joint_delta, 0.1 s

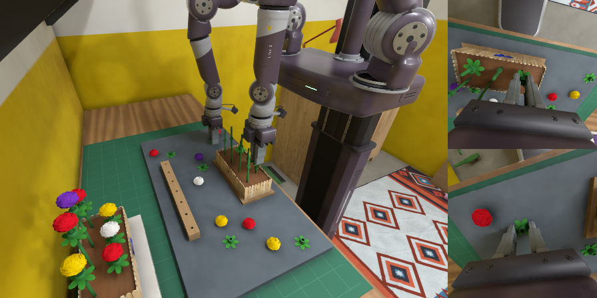R joints 14 54 40 99 1 -14 -10, 315 -253 35, 1 -1 -100, 10 100 -1, 28. L joints -32 25 55 98 -12 3 44, 294 47 127, 0 1 -100, 1 100 1, 14. Torso joints 883. Base. Camera 643 526 564, -36 -74 -57, -90 44 0

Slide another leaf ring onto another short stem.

L500505544453482496517486 B500500500
